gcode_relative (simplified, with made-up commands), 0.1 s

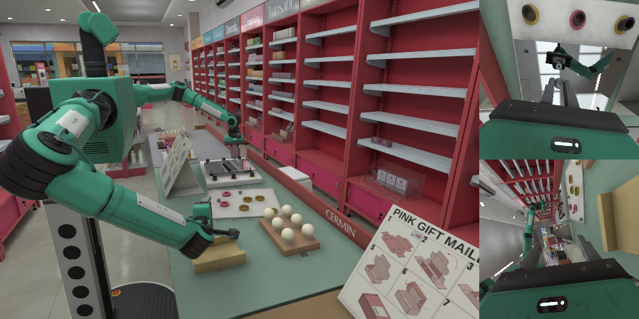R 412 -350 183, 22 96 -16, 0 -16 -99, 74. L 621 420 123, 0 0 -100, -100 5 0, 19. Base. Camera 371 -1176 618, 16 94 -30, 98 -18 -2

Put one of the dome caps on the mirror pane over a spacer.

T2 G91 G1 X13.2 Y20.1 Z-0.9 A0.0 B0.0 C0.0 S0.0
